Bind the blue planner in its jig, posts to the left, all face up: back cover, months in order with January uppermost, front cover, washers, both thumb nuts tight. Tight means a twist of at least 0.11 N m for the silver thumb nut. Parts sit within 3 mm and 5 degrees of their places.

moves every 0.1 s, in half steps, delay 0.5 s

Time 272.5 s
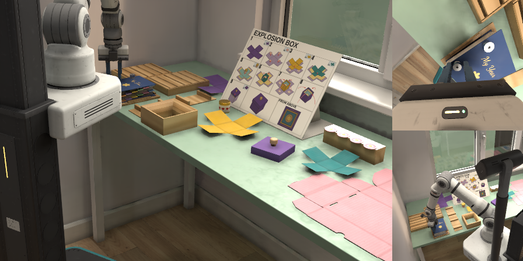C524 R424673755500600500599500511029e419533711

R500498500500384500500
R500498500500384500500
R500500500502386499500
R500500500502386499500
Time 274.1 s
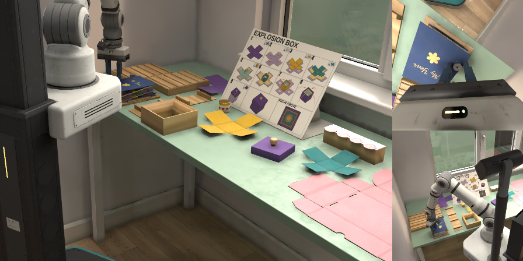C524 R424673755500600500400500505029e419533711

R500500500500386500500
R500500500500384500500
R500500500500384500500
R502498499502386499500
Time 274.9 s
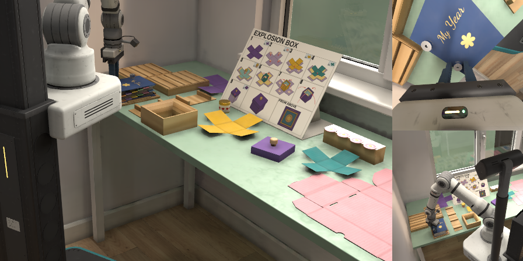C524 R424673755500600500503500400029e419533711

R499498498500432500500
R500500500500464500500
R500500500
R500500500500498500500
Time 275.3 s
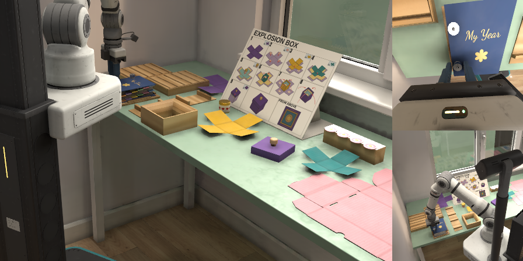C524 R424673755500600500574500433029e419533711

hold
hold
R500500500500502500471
hold
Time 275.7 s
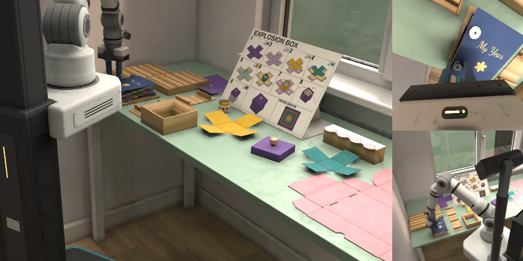C524 R424673755500600500591500460029e419533711

hold
hold
hold
hold
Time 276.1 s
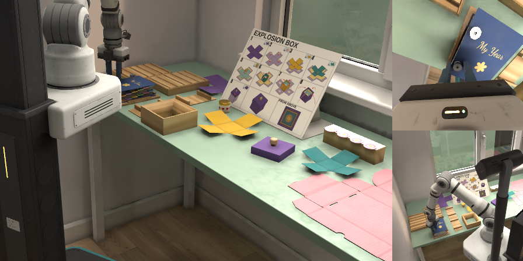C524 R424673755500600500591500460026e419533711

R500498500500528500500
R500498500500558500500
R500500500500588500500
R500500500500606500500
R500500500500614500500
R500500500500616500500
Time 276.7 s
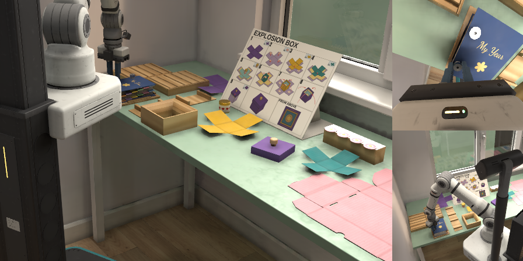C524 R424673755500600500591500458020e419533711

R500500500500616500500
R500500500500616500500
R500500500500616500500
R500500500500616500500
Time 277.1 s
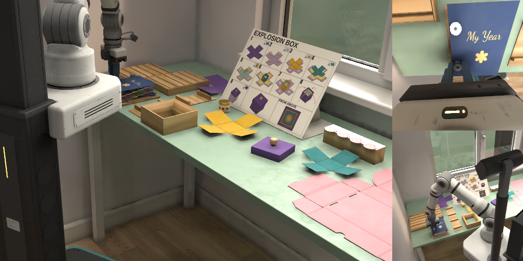C524 R424673755500600500547499411020e419533711

R500500500500616500500
R500500500500616500500
R500500500500616500500
R500500500500616500500
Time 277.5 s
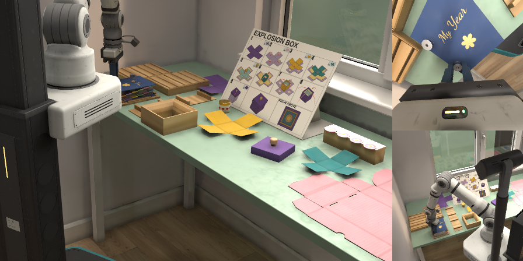C524 R424673755500600500466500406020e419533711

R500500500500616500500
R501500502500616500500
R501500502500616500500
R501500502500618500500
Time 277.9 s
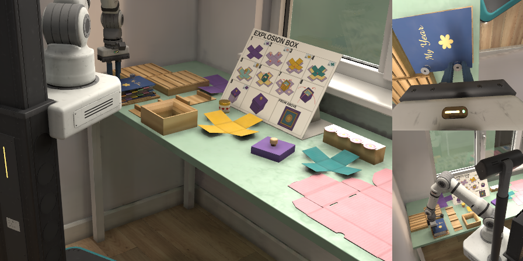C524 R424673755500600499408500461020e419533711

R501500502500618500500
R501500502502616499500
R500500500502616499500
R499500498501616502500
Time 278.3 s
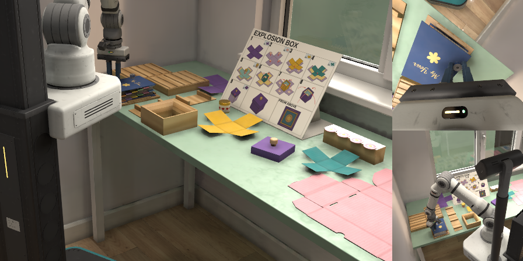C524 R424673755500600499409500542020e419533711

R500500500501616502500
R500500500501616502500
R500500500500616500500
R500500500500614500500
